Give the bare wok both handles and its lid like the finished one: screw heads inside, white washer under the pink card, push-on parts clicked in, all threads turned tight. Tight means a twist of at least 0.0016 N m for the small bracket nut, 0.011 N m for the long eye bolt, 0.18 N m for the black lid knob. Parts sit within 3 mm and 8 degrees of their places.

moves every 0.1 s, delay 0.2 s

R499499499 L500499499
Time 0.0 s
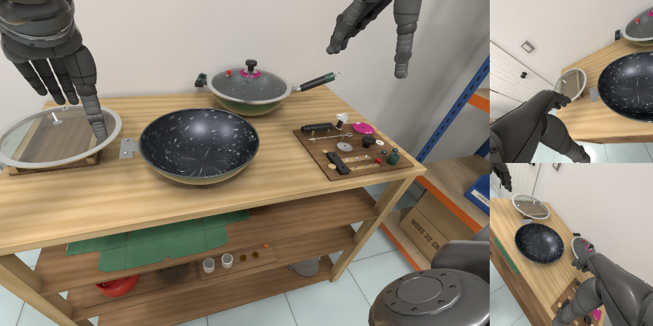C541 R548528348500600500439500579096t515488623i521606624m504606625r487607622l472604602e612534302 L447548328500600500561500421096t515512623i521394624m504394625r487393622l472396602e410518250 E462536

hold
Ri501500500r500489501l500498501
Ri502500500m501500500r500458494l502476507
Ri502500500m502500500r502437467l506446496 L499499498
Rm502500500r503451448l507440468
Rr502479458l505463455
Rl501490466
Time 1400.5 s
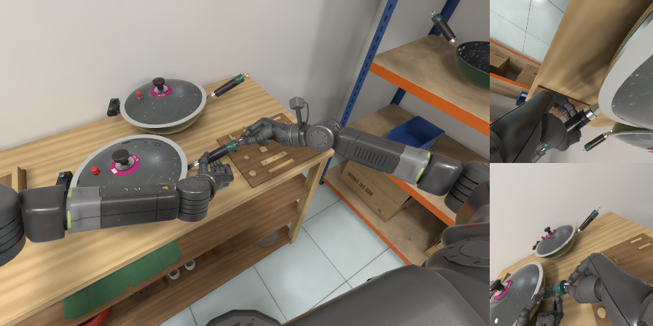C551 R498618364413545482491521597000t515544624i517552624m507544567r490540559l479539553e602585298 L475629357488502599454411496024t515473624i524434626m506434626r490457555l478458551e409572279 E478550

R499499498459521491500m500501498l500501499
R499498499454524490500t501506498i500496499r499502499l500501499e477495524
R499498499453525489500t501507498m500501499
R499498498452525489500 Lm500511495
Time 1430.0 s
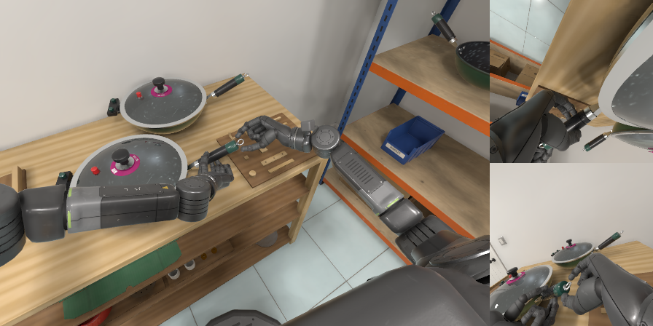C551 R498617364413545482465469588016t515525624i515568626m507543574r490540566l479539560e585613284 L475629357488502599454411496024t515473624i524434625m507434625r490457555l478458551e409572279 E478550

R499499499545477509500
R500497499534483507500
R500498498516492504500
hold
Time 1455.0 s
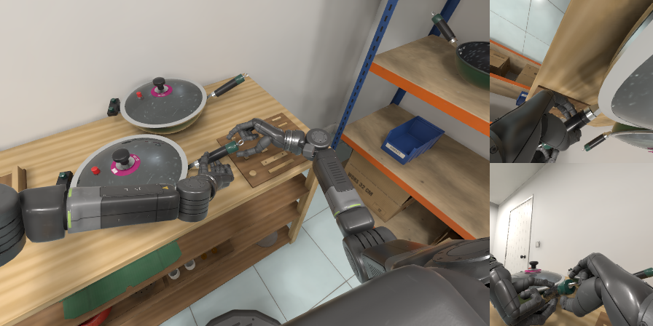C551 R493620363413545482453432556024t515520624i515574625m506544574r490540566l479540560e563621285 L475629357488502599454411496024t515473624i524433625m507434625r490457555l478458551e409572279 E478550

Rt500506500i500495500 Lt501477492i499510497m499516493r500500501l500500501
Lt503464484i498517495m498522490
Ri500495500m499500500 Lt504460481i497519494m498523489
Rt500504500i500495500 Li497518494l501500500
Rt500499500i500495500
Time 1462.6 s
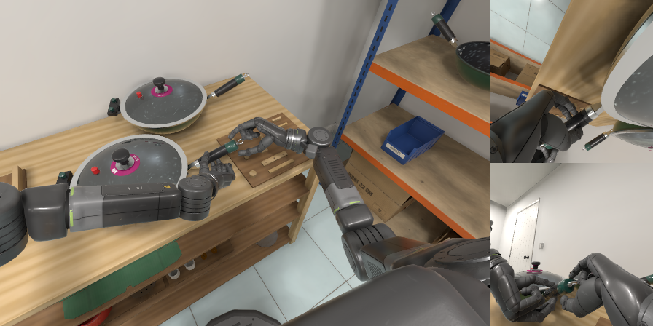C551 R495619363412545482453427549024t514520624i515573626m506545579r490541565l478539559e563620287 L476628358488502599454411496022t520473624i526435625m508436625r490457556l478458551e410572280 E478550

Lt503460481
Rm500500498
hold
hold
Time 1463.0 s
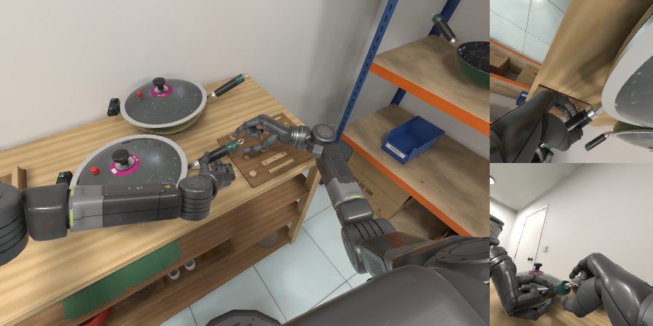C551 R497618364412544483453422541023t514520624i515572626m506543576r490541565l478539559e563619289 L476629357488502599454411496022t520473624i526435625m508436625r490457556l478458551e410572280 E478550

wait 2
R501498499t501504501i500494500
hold
R501498499t501504500i500494500
Rt500506500i500494500
Ri500494500
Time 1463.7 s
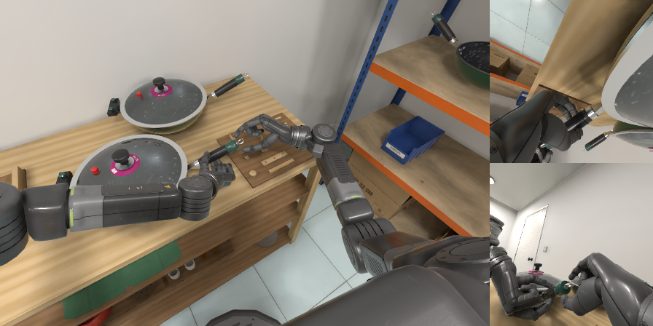C551 R498617364412544483452422541018t515523625i515568626m506543575r490541565l478539559e563619290 L476629358488502599454411496022t520473624i526435625m508436625r490457556l478458551e410572280 E478550

Rt500505500i500494500
Rt500505500i501494500
Rt500505500i501494500
Rt500505500i501494500
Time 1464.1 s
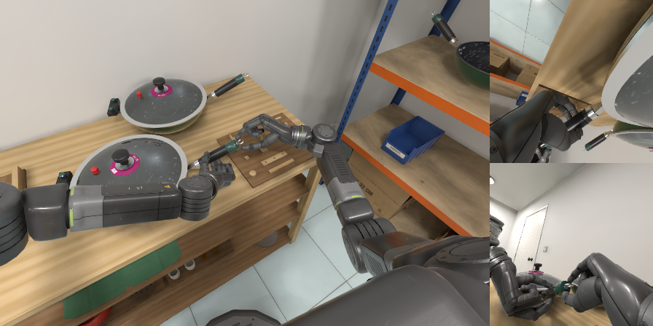C551 R498617364412544483452422541009t515529625i515561626m506543575r490541565l478539559e563619290 L476629358488502599454411497022t520473624i526435625m508436625r490457556l478458551e410572280 E478550

Rt500505500i501494500 Lt504460481
Rt500505500i500495500
Rt500505500i500496499
Rt500506500
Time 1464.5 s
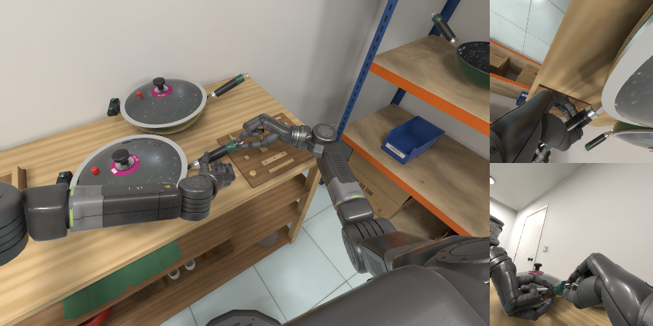C551 R498617364412544483452422541000t515535625i517555626m506543575r490541565l478539559e563619290 L476629358488502599454411497022t520473624i526435625m508436625r490457556l478458551e410572280 E478550

Rt500503499
Rt500504498i501494498m500500499l501500499
Ri501493498m501500497r500500497l501500497
Rt501504499
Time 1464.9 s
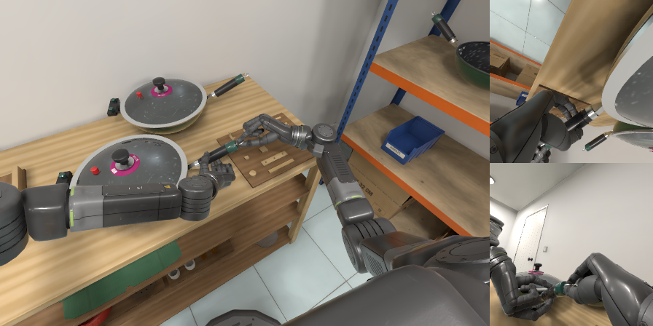C551 R498617364412544483452422541000t515540625i516553626m506543575r490541565l478539559e563619290 L476629357488502599454411497022t520473624i526435625m508436625r490457556l478458551e410572280 E478550

Rt501504499i501494498m500500497r500500497l500500497
Rt501505499m500500497r500500497l500501498
Rm500500497l500501498
Rt501505498m500500497r500501498
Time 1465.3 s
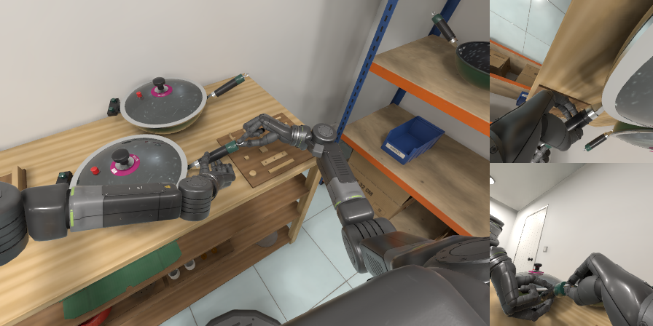C551 R498617364412544483452422541000t515541624i517550625m507543571r490541563l479539556e563619290 L476629357488502599454411497022t520473624i526435625m508435625r490457556l478458551e410572280 E478550

Rm500500497r500501498l500501499
hold
Rt502504499i501495498m500501499
R500499499497501499500t501504499
R500499499486507496500
